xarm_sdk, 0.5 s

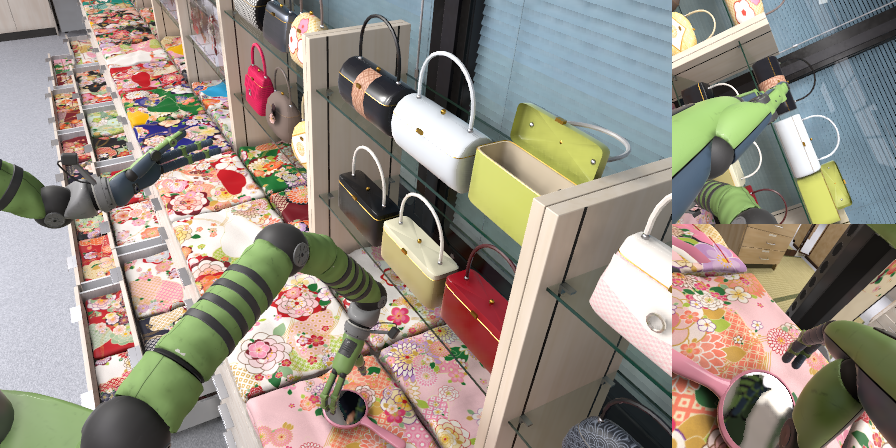R 565 -405 797, -1 1 -100, -95 30 1, 118, tips 15 -28 141, 23 111 144, 6 110 144. L 450 -140 1425, 5 -99 16, -100 -4 7, 31, tips 63 -122 85, 27 -162 112, 4 -174 119. Camera -285 -681 1935, 77 28 -58, 34 -94 0
right.set_servo_cartesian([564.8, -404.8, 796.7, 179.6, 0.2, -107.5])
right.set_gripper_position(850)
right.move_thumb(15.1, -28.0, 140.7)
right.move_index(23.0, 110.5, 144.1)
right.move_middle(5.9, 110.2, 144.2)
left.set_servo_cartesian([450.2, -140.0, 1425.0, 23.2, -79.7, 69.4])
left.set_gripper_position(225)
left.move_thumb(62.5, -121.7, 85.1)
left.move_index(27.3, -162.2, 112.1)
left.move_middle(4.2, -173.8, 118.7)

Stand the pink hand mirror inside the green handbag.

right.set_servo_cartesian([551.8, -403.6, 746.6, 179.1, -0.1, -107.5])
right.move_thumb(15.2, -27.3, 140.6)
right.move_index(23.0, 109.8, 144.1)
right.move_middle(5.8, 110.3, 144.2)
left.set_servo_cartesian([450.2, -139.9, 1425.0, 23.4, -79.7, 69.3])
left.set_gripper_position(226)
left.move_thumb(62.6, -121.7, 85.0)
left.move_middle(4.1, -174.2, 118.2)
